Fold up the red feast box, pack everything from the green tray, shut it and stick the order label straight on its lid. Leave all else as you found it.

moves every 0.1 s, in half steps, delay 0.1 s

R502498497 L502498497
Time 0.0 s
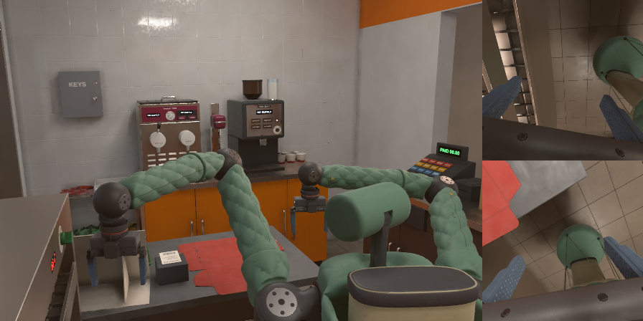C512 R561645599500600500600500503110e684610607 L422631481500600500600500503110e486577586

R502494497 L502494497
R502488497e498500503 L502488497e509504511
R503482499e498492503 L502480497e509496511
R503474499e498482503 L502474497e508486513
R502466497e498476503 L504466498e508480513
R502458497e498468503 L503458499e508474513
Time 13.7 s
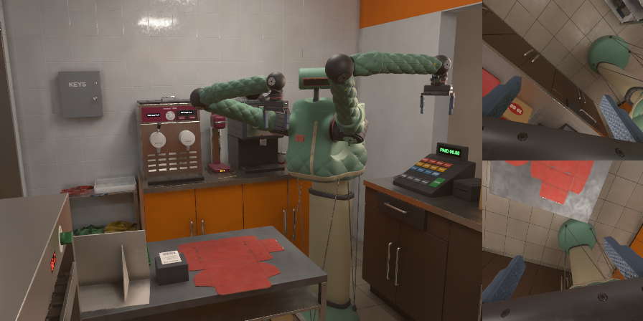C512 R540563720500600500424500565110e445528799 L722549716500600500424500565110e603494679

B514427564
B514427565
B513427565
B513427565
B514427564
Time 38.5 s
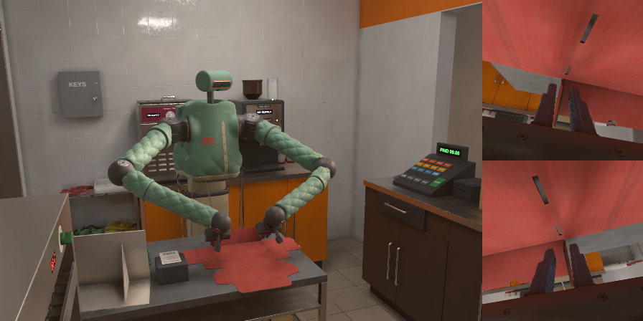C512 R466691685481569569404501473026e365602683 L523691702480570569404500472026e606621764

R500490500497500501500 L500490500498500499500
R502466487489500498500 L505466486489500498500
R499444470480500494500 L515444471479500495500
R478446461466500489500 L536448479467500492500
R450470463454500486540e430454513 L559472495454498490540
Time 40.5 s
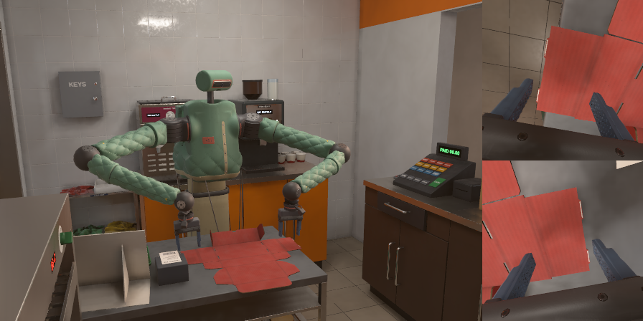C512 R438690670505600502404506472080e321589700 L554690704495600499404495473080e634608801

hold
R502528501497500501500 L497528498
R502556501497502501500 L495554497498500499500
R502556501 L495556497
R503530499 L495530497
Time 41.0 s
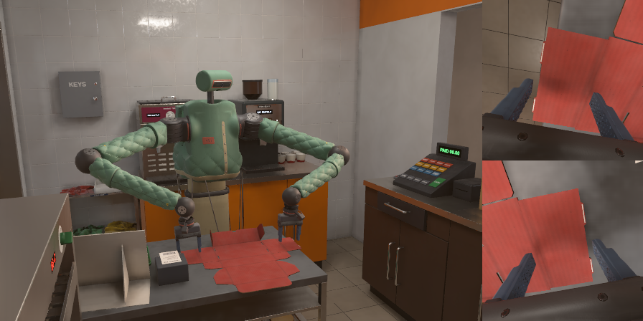C512 R438696670505600501404505473080e323592700 L554696703495600499404495473080e633611800

R509512504 L489512498
R514502507e526502484 L486502500
R514502507e522504486 L487500501
R513498506 L490498500
R512490508500500500500 L490490500499500497500
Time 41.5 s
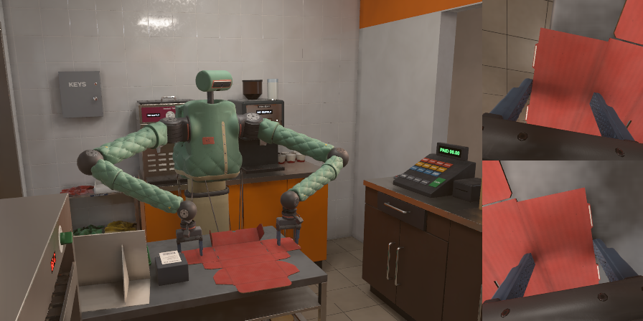C512 R440700670503600501404503473082e326593698 L552700702496600498404495473081e631614798

R512478508501500503500 L488478499501500496500e491490474
R516464509499500504500 L484464499501500496500
R522454510499498502500 L478454497501500496500
R530450513 L469452496
R531454512 L467454495
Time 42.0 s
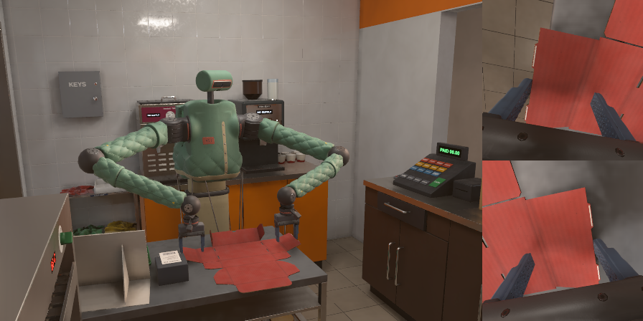C512 R441694670498600499404498473083e328591696 L550694701502600500404502472083e631611795

R505472503502500489500 L496474502498500511500
R473496494504500483500 L526496511496500517500
R460520492505500482500e459506528 L539520514495500518500
R467528495504500483500e474512521 L530530513494500515500
R486522500 L514524507496500509500
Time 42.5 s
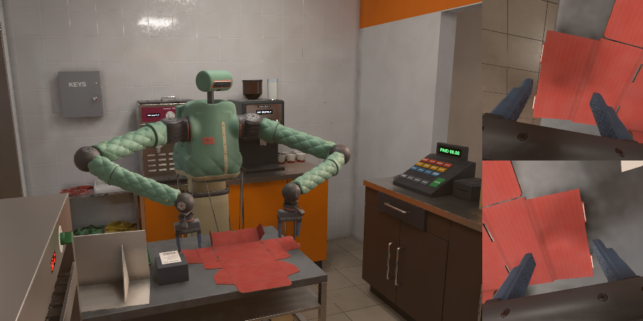C512 R438692670507600502404508473080e322589700 L553692702493600498404493472080e633609800

L508508503
hold
hold
L499498502
hold
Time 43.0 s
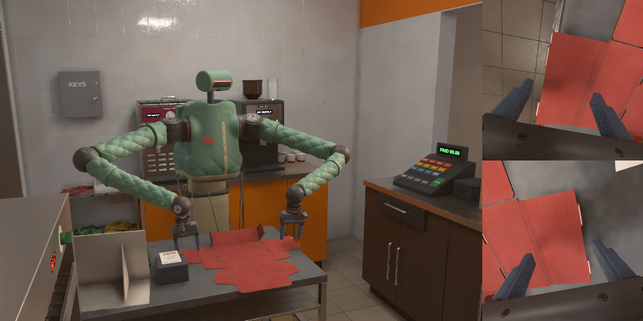C512 R437694669510599503404510473080e319591702 L555694703490599497405490472080e634611804

L498496503
hold
L499496502
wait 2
R508516506501500496500 L492518502499500504500
R514534507503498492500 L484536501500502507500
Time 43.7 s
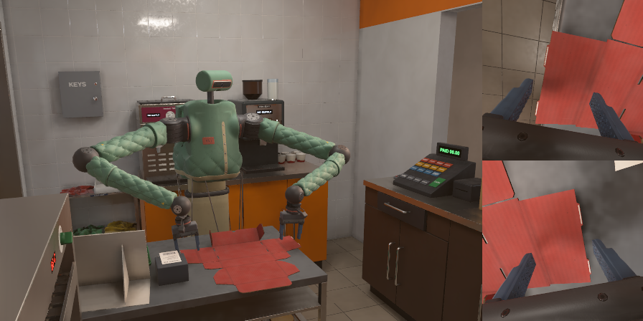C512 R437694669510599503404510473080e319591702 L555694703490599496404490472080e634611803

R519530508 L481532499e486520481
R518510505 L481510496499500502500e489508478
R515500506 L485488497
R510496507 L484478499
R516482509 L480468498
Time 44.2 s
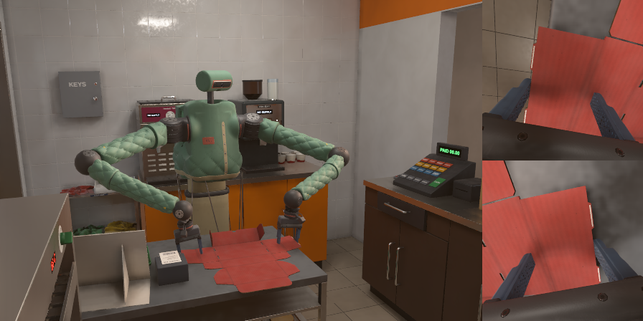C512 R440699670512599504405513473082e322594701 L551699702488599496405487473082e633613802

R526464511 L473464496
R539452514499500497506 L464460492
R551448518499500497500e537488474 L454460490500500500507
R564450520499500502500 L440462485502500497500
R567446519499500509500 L438458484503500492500
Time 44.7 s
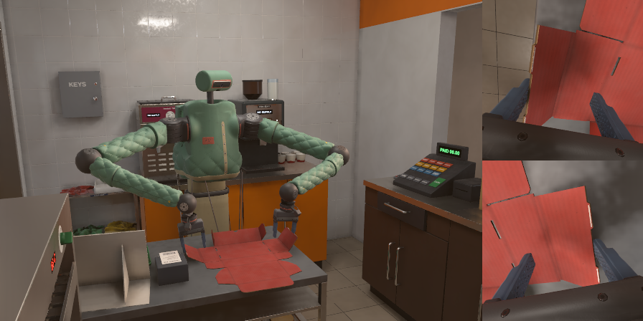C512 R445691672511599503405512473080e324591698 L545690700489599497405488472081e632611797

R564440520498500506510 L437446486e469490435
R557436520501498498500 L440438488499500502500e476488450
R556436521501498491500 L440436488497500508500e481490460
R562442523503500488489 L436442487497500512500e479500464
R572452523503500488500 L428454485497500512500e473504457
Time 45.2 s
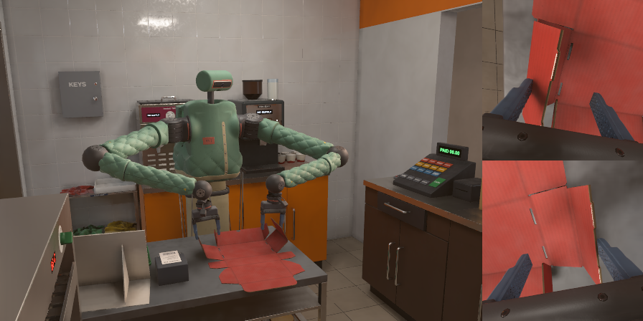C512 R461677676509600503404510472090e335587692 L531677696491600497404490472081e626608785

R572466523503500488500 L428464482497500512500
R530478509 L471476492
R473486494 L529484508
R440482488e453490523 L561482520
R435476482e451486525 L567478519
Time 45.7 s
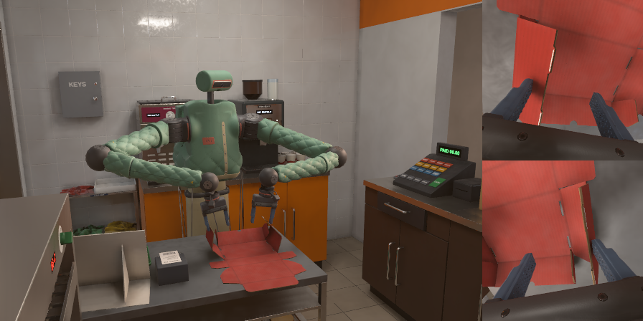C512 R470669678516599505405517473080e338586690 L522670693484599496405483472080e624608781

R447472454499500504500e479478510 L570472490501500496500
R466474423498500511500 L571472454502500489500
R490484406497500512500 L559484424503500488500
R508504406497500512500 L543504413503500488500
R526520413498500511500 L523522414504500491500e457502432
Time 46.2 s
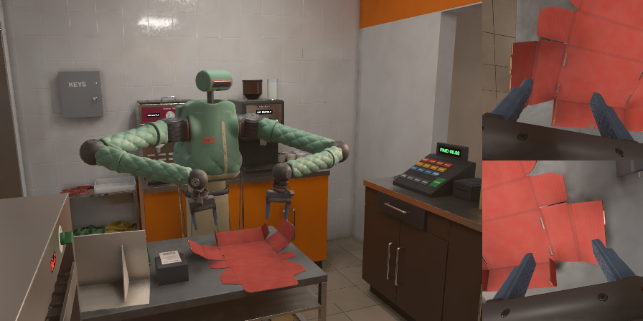C512 R459664664512599503405512472079e333581692 L539664687489599496405488472080e628602784

R534534426497500508500 L511534420501500491500e453508431
R527554450497500505500 L505554443e459522450
R515572474 L502574470
R506590492e542546488 L500590490499500497500
R503590499497500501500e541546489 L500592500
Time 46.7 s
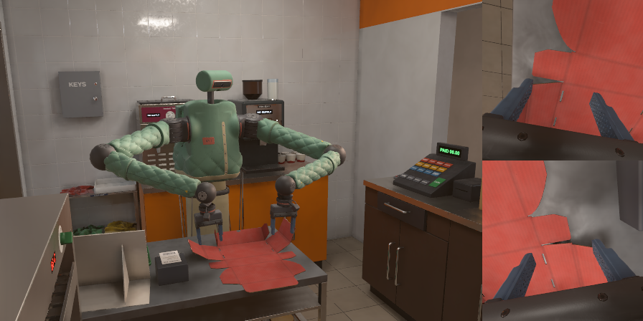C512 R465676647505600502404506472079e346585686 L542676669494600499404494472080e619605773

R501560503 L499560502
hold
R502498501
hold
hold
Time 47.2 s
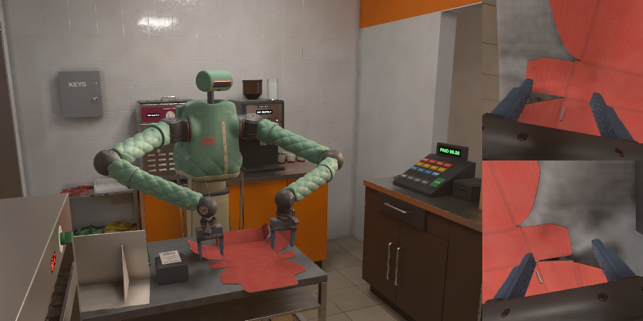C512 R465689647505600501404505472079e349591686 L542689668495600499404495472080e617611772

hold
L502498501
hold
hold
hold
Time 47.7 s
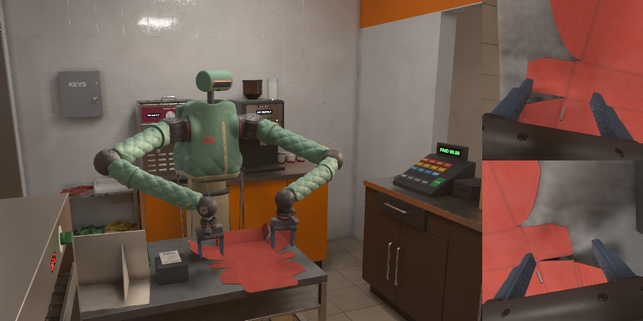C512 R465689647505600501404505472079e349591686 L542689668495600499404495472080e617611772

R518514505 L518514505499500502500
R535532505 L534534507
R536544508 L534544507
R524540504 L518542502
R508534503 L504532501
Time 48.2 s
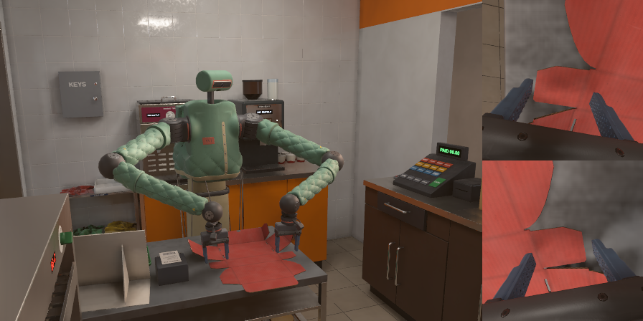C512 R471696647505600502404505472079e355594684 L548696669494600499404494472080e618614775

R503522502500500500500 L496522502
R507510505 L487510501
R513502506e530506492 L484502499e481504478
R513500506 L484502499
R509498504 L488500499
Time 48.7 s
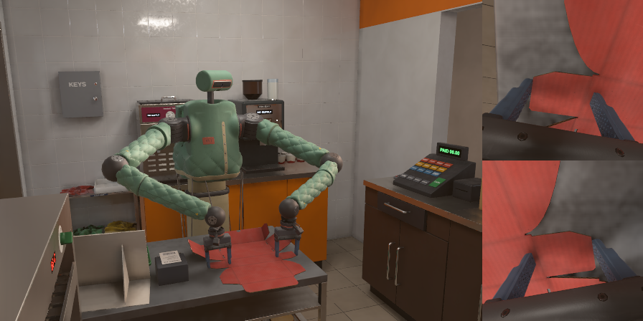C512 R473700648504600501404504472081e358597684 L547700669496600498404495472082e616616774

R508488506499500502500 L488490499501500498500
R511476505499500504500 L487478498501500496500
R514460507 L482460498
R522450510 L477450499
R529448515501498496500 L466446496498500506500
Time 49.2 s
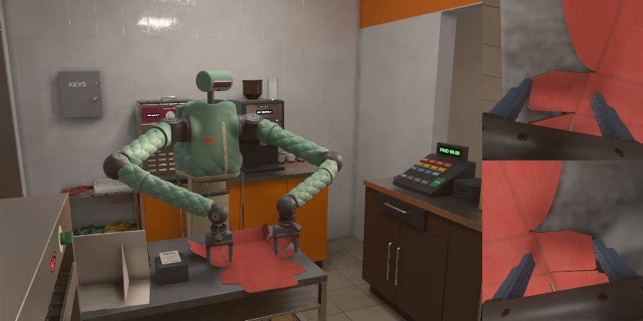C512 R474695647500600500404500473082e360595683 L546696668500600500404500472083e616613772

R531452514501498491500 L466452496499500509500
R499478504502500489500e491502503 L498478503498502511500
R462508491503500488500e464516514 L535510512497502512500
R455534488506500485500e461530517 L544534513496500517500
R473546496505500482500e474542516 L522544510495500518500
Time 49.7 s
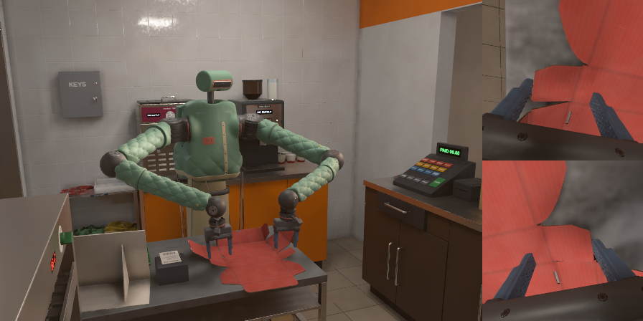C512 R473690647506600502404507472079e357592683 L547691669493600498404493473080e618612774

R498538503504500483500e493540510 L499538504493500517500
R511522505504500483500e504532505 L488522499494500515500
R520500506504500483500e505524503 L482502495495500514500
R522484507503500485500 L477484494495500514500
R526462511503500488500 L470462494497500512500
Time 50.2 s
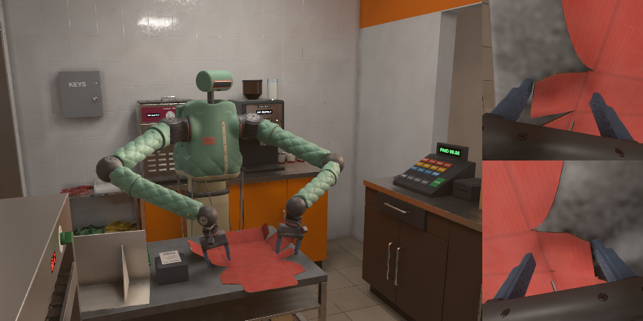C512 R473697648520598506406520473079e350599687 L547698669480598494406479473080e620618780

R536446515502500489490 L463444494498500511489e491492482
R551444518 L449446489e480490465
R555456518502500497476 L444456486499500504470e474496460
R553474515503500492500 L446474487497500508500
R544494513505500486494 L456492489495500514493
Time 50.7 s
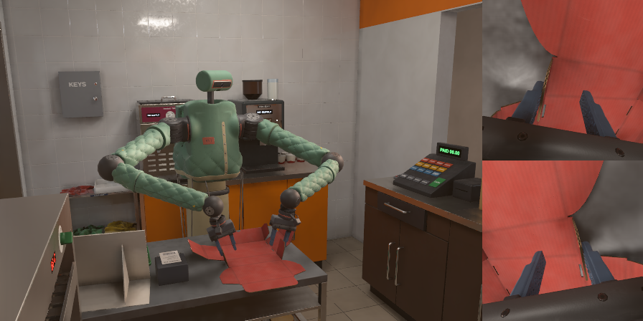C512 R485686651527596508408528473050e353597685 L535686665473596492408472474051e618616776

R540510516505500482500 L457510492494500520500
R540518516505500482500 L456518489495500518500
R539532514502500487500e533538498 L460532492497500512500
R534538511501500496500 L464536492
R523536509502500504500 L478536497506500499500
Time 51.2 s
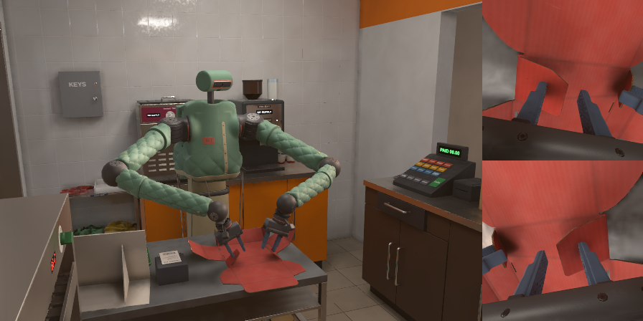C512 R494690654539592512412540475044e357604686 L525690663461591489412460475044e614622775

R509522504509500511500 L489522498515500496500
R498496499530498523500 L504496501538502497500e455486438
R485472494554496535491 L515472503562504499492
R468462490569492548500 L533462508584510494500
R452466489575484556478e644504480 L546466514594516490478
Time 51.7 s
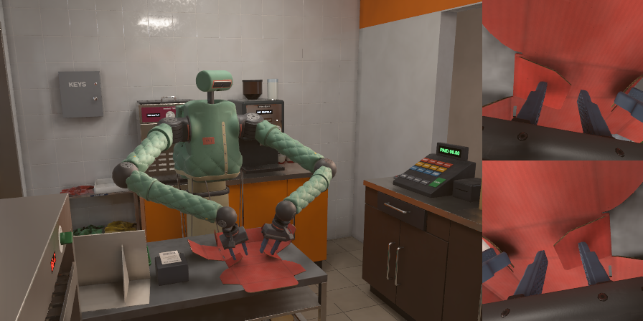C512 R495692653520591536406528482044e369605682 L525692662463591519411471465037e606621765

R445476489572476557500e662514487 L554476520591524487500e373474384
R437488489564474551495e654528499 L561490525580526489495e375466392
R450494495547482534500e615534506 L547494520557518495500e398464418
R466492496526490518481 L536494515531508497482e431472445
R480492501 L519490511513504499500e454486468
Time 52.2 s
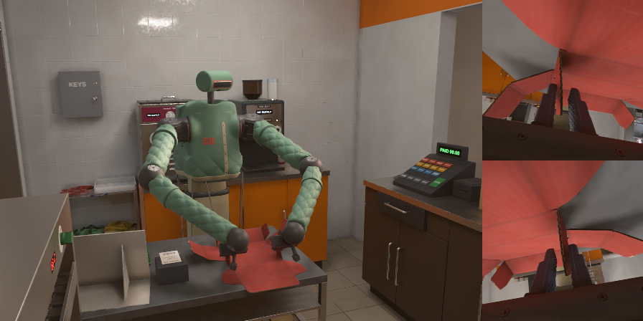C512 R483689650479559578404501474009e398607680 L537689665476559577404498471009e583613741

hold
R498496506500500500500
L501498503
hold
hold
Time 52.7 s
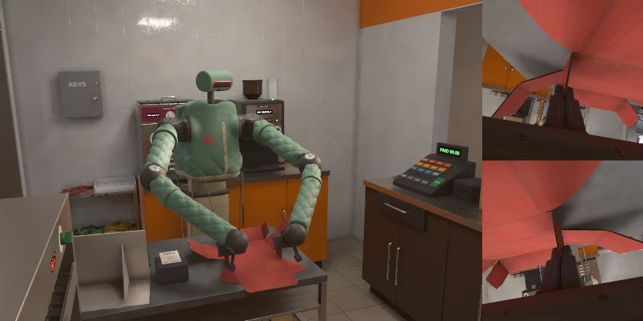C512 R481688650477557579404500472002e400608680 L539688666477557579404500472002e582609739

hold
hold
R495490514477500494500 L497490515476500493500e522464503
R494484523453500487500 L495484525453500487500e570430526
R490478532438500481500 L493474534436502483500
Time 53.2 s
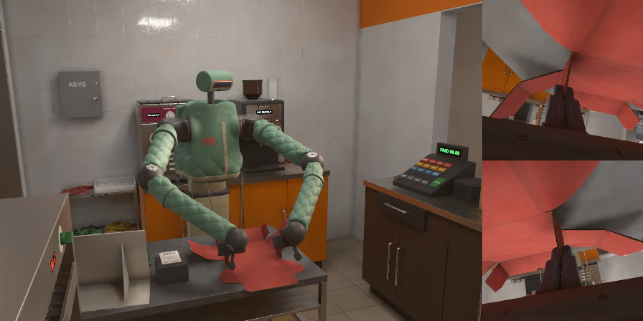C512 R481689651477561576404499472002e397606680 L538689667478561576404500472002e585607740

R488482538433500481500 L490480539433502481500e591456562
R490486536430500481500 L490484539431500480500e583470567
R491492535430500481500 L491492538430500479500e572470564
R490500532431500480500 L492498536431502480500
R489504534431500480500 L492502536431502480500
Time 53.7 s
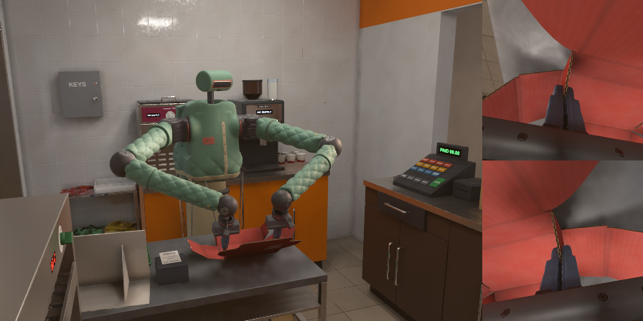C512 R478685660492597524404499472002e369591680 L536684677493597523404500472002e611591758

R489508534431500480500 L490508536431500480500
R488510535433500481500 L490510536433500481500
R489514534435500482500e469520513 L490514536436500480500
R491516530436500483500e482536512 L492518533438500481500
R493516524444500483500e489546512 L494518527444500483500
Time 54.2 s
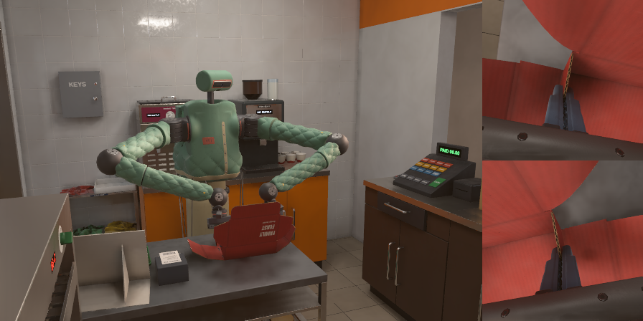C512 R476688668510594466404500472002e353590684 L533687685510594466404500472002e623590772

R496516519454500486500e495550511 L495518521453500487500
R498510511468500490540e503538507 L497514512468500490500
R499504504483500496540 L498506506485500494500
R499500502494500498540
R499498502500500500538
